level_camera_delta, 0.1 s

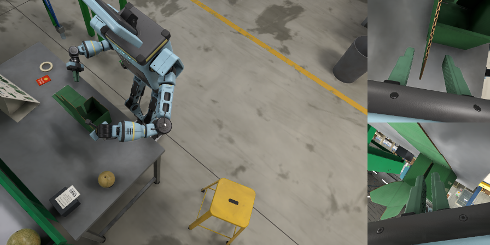R -626 1584 1143, 18 34 -92, 62 69 38, 10. L -385 1419 669, -44 82 38, 64 -1 77, 44. Base. Camera 1647, 8 88 47, 100 -9 0

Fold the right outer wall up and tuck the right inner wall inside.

R500500500 L500500500500500500460 B500500500
